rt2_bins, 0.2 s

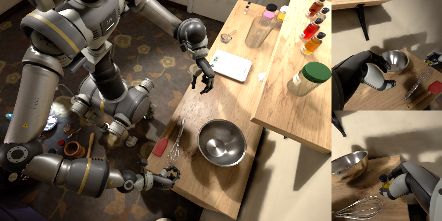R 649 -304 56, 20 79 -58, 97 -23 2, 5, tips 13 26 104, 13 52 105, 5 37 57, -8 34 51, -18 33 46. L 595 -13 218, -4 -57 -82, -99 14 -5, 27, tips 13 -20 105, 20 -59 105, 5 -59 105, -8 -34 56, -18 -33 50. Camera 660 -403 769, -22 40 -89, 88 47 0

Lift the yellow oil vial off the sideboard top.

0 122 155 150 128 128 133 255 128 129 127 128 127 128 128 128 127 128 128 127 128 128 127 130 114 126 149 120 112 168 128 128 128 128 128 128 128 128 128 128 128 128 128 128 128
